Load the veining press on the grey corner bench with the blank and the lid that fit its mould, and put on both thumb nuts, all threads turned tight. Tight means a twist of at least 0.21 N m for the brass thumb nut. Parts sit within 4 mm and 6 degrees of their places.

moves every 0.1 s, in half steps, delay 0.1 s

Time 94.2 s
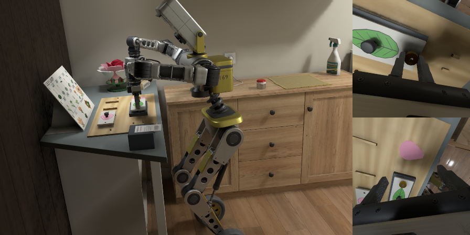C520 R433627777500600500582500557110e479593829 L437651712500600500498500400027e457587643

L500500500500622500500
L500500500500614500510
L500500500500572500500
hold
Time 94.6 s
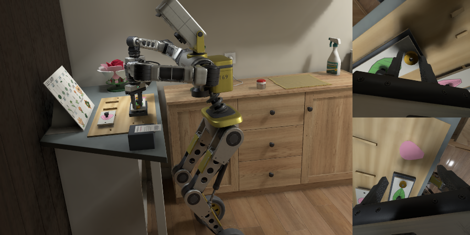C520 R433627777500600500582500557110e479593829 L437651712500600500430500428037e457589643

L500500500500504500500
hold
hold
L500500500500450500500
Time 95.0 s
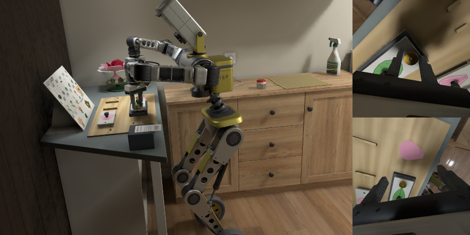C520 R433627777500600500582500557110e479593829 L437651712500600500429500430037e457589642

L500500500500400500500
L502500500500380500500
L502500500500378500500e503480505
L500500500500378500500
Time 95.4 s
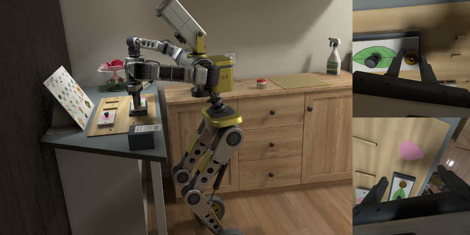C520 R433627777500600500582500557110e479593829 L437651712500600500501500400037e457586643

L500500502500378500500
L500500500500378500500
L500498500500380500500
L500500500500380500500
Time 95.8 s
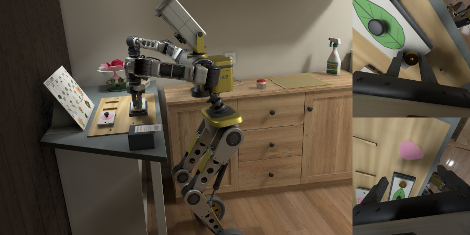C520 R433627777500600500582500557110e479593829 L437651712500600500579500439037e458583644

L500500500500378500500e505480505
L500500500502378500500
L500500500500380500500
L500500500500380500500
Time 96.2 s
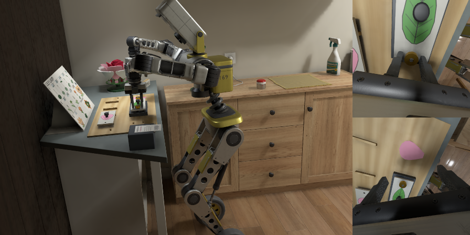C520 R433627777500600500582500557110e479593829 L437651712500600500597500523037e459579645

L500500500500378500500e508472510
L500500500500378500500
L500500500500378500500
L500500500500378500500
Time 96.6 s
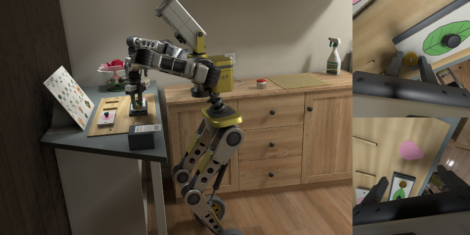C520 R433627777500600500582500557110e479593829 L437651712500600500552500585037e460575647

L500500500500380500500
L500500500500380500500
L500500500500380500500
L500500500500390500500
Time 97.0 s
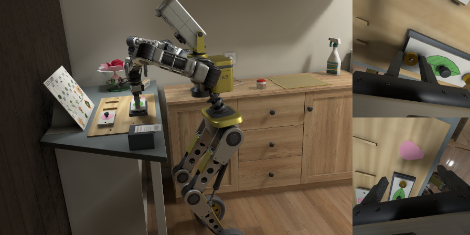C520 R433627777500600500582500557110e479593829 L437651712500600500456500590037e462568650

L500500500500406500500
L500500500500432500500
L500498500500458500484
L500500500500480500500
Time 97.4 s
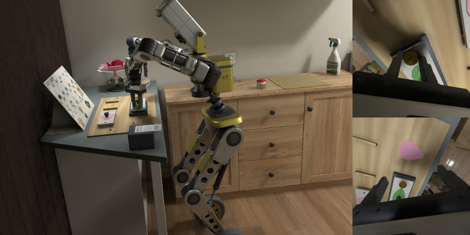C520 R433627777500600500582500557110e479593829 L437651711500600500417500555027e464565652

L500500502500494500500
hold
hold
L500500502500500500490
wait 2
L500500502500550500500
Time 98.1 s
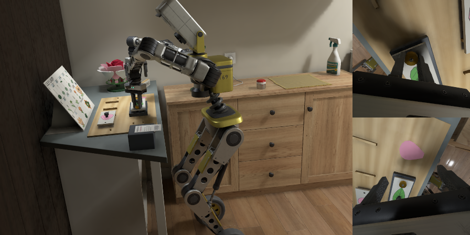C520 R433627777500600500582500557110e479593829 L437651711500600500415500553027e464565653

L500500502500600500500e489520485
L500500502500622500500
L500500502500624500500
L500500500500622500500
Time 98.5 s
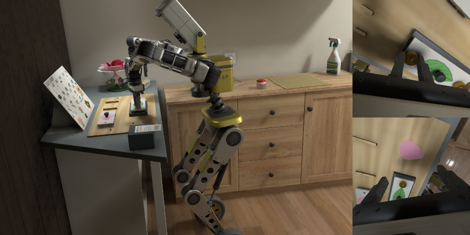C520 R433627777500600500582500557110e479593829 L437651712500600500478500598027e462570649

L500500500500622500500
L500500500500622500500
L500500500500622500500
L500500500500622500500
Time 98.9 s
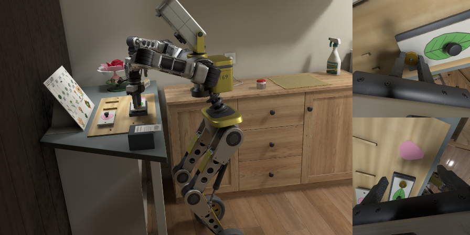C520 R433627777500600500582500557110e479593829 L437651712500600500563500578027e459576646

L500500500500622500500e495518495
L500500500500622500500
L500500500500622500500
L500500500500622500500
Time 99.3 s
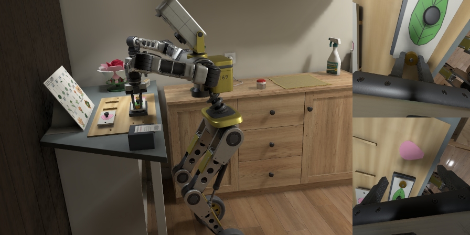C520 R433627777500600500582500557110e479593829 L437651712500600500600500499027e458580644

L500500500500622500500
L500500500500620500500
L500500500500620500500
L498500500500622500500e498508500
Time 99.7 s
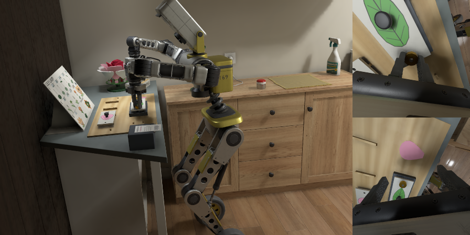C520 R433627777500600500582500557110e479593829 L437651712500600500562500421027e457585643

L498500500500622500500
L498500500500622500500
L500500502500624500500
L502500500500616500490
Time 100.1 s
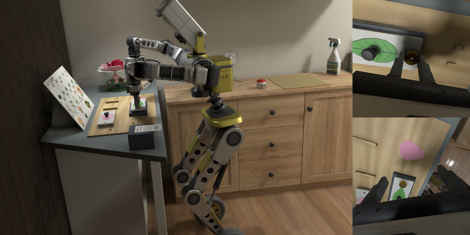C520 R433627777500600500582500557110e479593829 L437651712500600500478500402030e457587643

L502500500500604500500
L500500500500590500500
L500500500500576500500
L500500500500556500500
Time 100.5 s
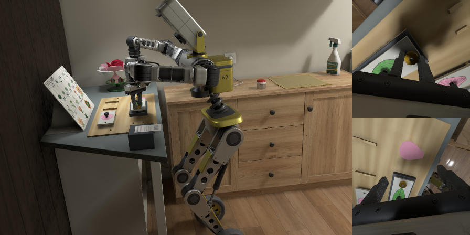C520 R433627777500600500582500557110e479593829 L437651712500600500423500437030e457589643

L500500500500536500500
L500500500500518500500
hold
hold
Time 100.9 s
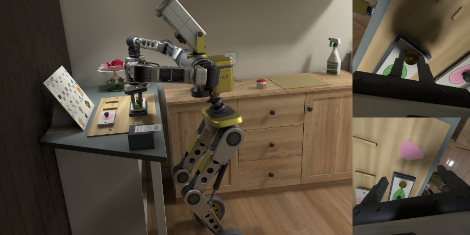C520 R433627777500600500582500557110e479593829 L437651712500600500413500451029e457590643

L500500498500500500515
hold
hold
hold
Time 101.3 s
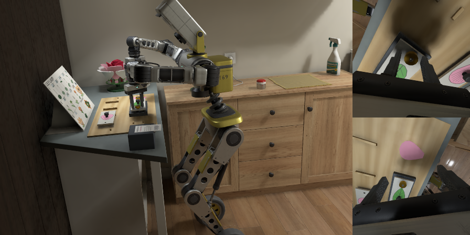C520 R433627777500600500582500557110e479593829 L437651711500600500413500451044e457590642

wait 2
L500478500
L500454500500498500540
L500432502500494500540
L502422500500486500540
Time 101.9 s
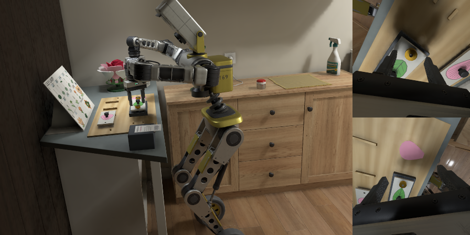C520 R433627777500600500582500557110e479593829 L437645711500600500414500450077e457588642

L507416497500480500526
L518420494500474500500e514450493
L548440486500466500500e517452477
L579464477500460500500
